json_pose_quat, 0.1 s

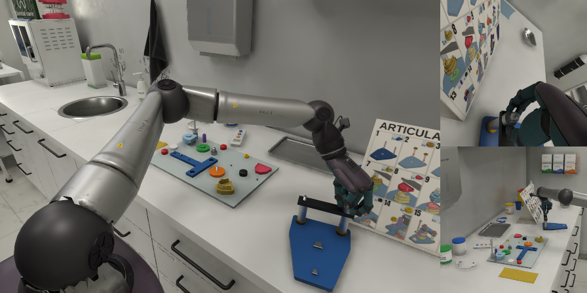R 587 -246 108, -1 0 -100, -15 -99 1, 17, tips 11 32 123, 24 64 125, 5 64 124, -10 42 57, -22 41 52. Base. Camera -3 -321 549, 68 56 -48, 63 -78 -1
{"arm": {"position": [0.587, -0.246, 0.108], "rotation": [0.003, 0.997, -0.074, -0.004], "gripper": 0.017, "thumb": [0.011, 0.032, 0.123], "index": [0.024, 0.064, 0.125], "middle": [0.005, 0.064, 0.124], "ring": [-0.010, 0.042, 0.057], "little": [-0.022, 0.041, 0.052]}, "base": [0.000, 0.000, 0.000]}

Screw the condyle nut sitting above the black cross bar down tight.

{"arm": {"position": [0.587, -0.246, 0.107], "rotation": [0.004, 0.995, -0.096, -0.005], "gripper": 0.003, "thumb": [0.020, 0.049, 0.117], "index": [0.022, 0.054, 0.122], "middle": [0.005, 0.056, 0.121], "ring": [-0.010, 0.043, 0.056], "little": [-0.022, 0.042, 0.051]}}
